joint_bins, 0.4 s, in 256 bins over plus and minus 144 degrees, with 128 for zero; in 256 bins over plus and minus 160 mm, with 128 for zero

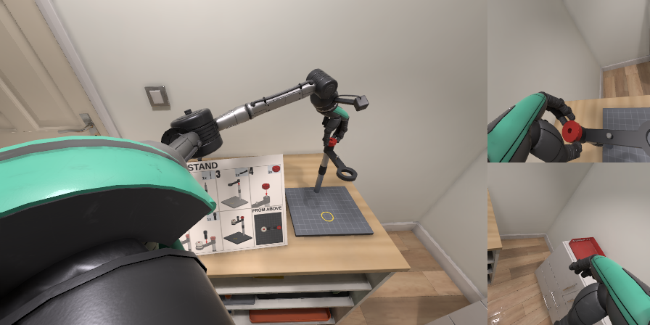R joints 32 94 -2 132 86 -80 43, 386 -299 388, 0 0 -100, 100 0 0, 96, tips 15 -12 123, 21 106 124, 4 106 125, -13 107 122, -28 104 102. L joints 73 51 -58 80 62 -69 21, 627 310 263, -1 1 -100, -100 6 1, 34, tips 15 -22 124, 24 -71 126, 6 -71 125, -10 -41 56, -22 -41 51. Torso joints 323. Base. Head 52 36. Camera 77 69 593, 47 63 -61, 78 -62 -4

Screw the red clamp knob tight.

128 128 128 128 128 128 128 255 128 128 128 128 128 128 128 128 128 128 128 128 128 128 128 132 118 123 123 110 107 170 94 128 128 128 128 128 128 129 127 128 128 128 133 128 128 133 127 128 128 128 128 128
